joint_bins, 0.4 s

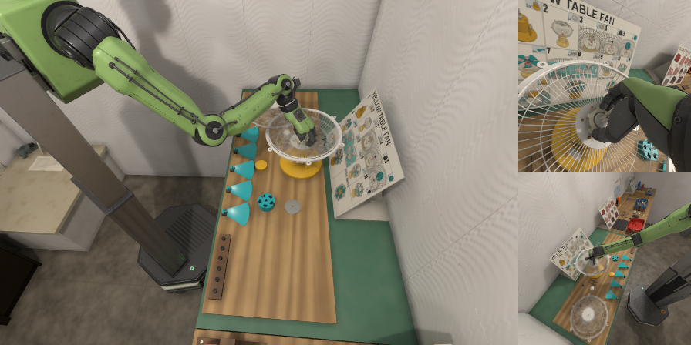R joints 17 34 77 -92 92, 478 -507 168, 12 6 -99, -17 -98 -8, 41, tips 17 17 124, 24 71 125, 6 77 125, -11 43 56. Torso joints 929. Base. Camera -152 -857 887, 44 42 -79, 62 -78 -7

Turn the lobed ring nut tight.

133 126 122 123 138 58 124 125 128 128 129 128 128 129 128 128 128 128 128 128 128 128
